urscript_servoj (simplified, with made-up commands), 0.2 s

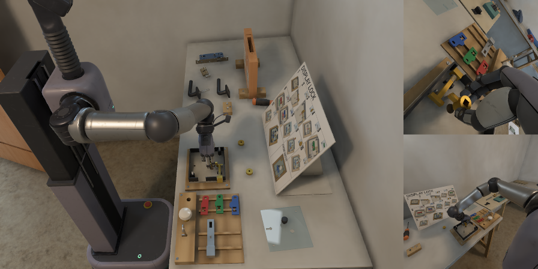R joints 98 15 58 93 86 96 -13, 463 -75 857, 3 -2 -100, -2 -100 2, 13, tips 11 26 104, 19 52 105, 5 52 105, -9 36 46. Torso joints 780. Base. Camera 525 -853 1778, -8 71 -70, 100 2 -9
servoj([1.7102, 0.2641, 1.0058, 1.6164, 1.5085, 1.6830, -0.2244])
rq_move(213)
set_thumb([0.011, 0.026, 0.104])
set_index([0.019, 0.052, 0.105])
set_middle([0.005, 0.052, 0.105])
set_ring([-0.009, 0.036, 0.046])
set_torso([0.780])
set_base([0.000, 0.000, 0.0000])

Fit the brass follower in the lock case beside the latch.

servoj([1.6990, 0.2577, 1.0016, 1.6059, 1.5077, 1.6804, -0.2075])
rq_move(255)
set_thumb([0.014, 0.044, 0.097])
set_index([0.018, 0.041, 0.101])
set_middle([0.005, 0.044, 0.101])
